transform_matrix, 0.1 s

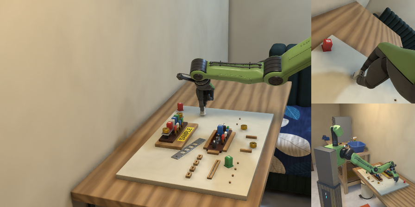R 432 -607 880, 0 0 -100, -55 -83 0, 6, tips 15 32 124, 15 61 125, 7 44 70, -10 40 62. Base. Camera 896 947 1491, -15 -93 -34, -98 18 -5
matrix: 0.833 -0.553 0.003 0.432 -0.553 -0.833 0.000 -0.607 0.003 -0.002 -1.000 0.880; gripper: 0.006; thumb: 0.015 0.032 0.124; index: 0.015 0.061 0.125; middle: 0.007 0.044 0.070; ring: -0.010 0.040 0.062
base: 0.000 0.000 0.000

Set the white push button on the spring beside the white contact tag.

matrix: 0.828 -0.560 -0.004 0.433 -0.560 -0.828 0.004 -0.607 -0.006 -0.001 -1.000 0.895; gripper: 0.000; thumb: 0.015 0.037 0.123; index: 0.016 0.057 0.124; middle: 0.006 0.044 0.069; ring: -0.010 0.040 0.061
